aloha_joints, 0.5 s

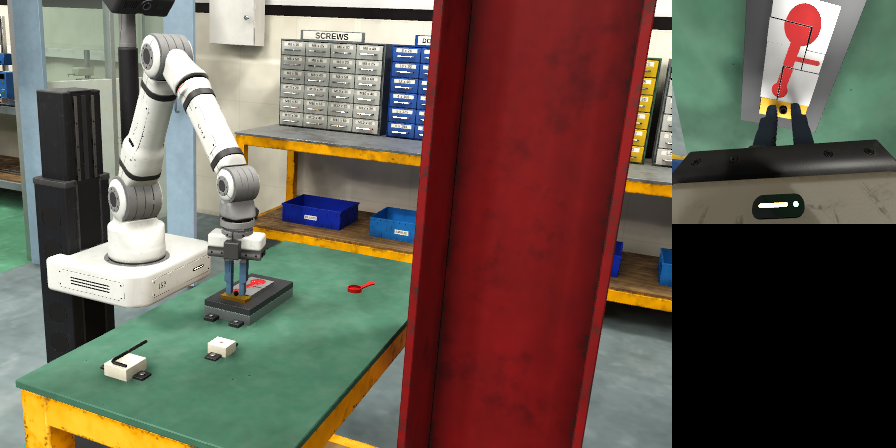R joints 25 22 113 -1 46 49, 488 -201 61, -1 0 -100, 96 28 -1, 16. Torso joints 389. Base. Camera 1186 -1329 573, -38 89 -27, 91 40 5
[0.437, 0.380, 1.968, -0.009, 0.799, 0.858, 0.15, 0.389, 0.000, 0.000, 0.000]

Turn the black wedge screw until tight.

[0.438, 0.382, 1.963, -0.007, 0.807, -0.349, 0.15, 0.389, 0.000, 0.000, 0.000]
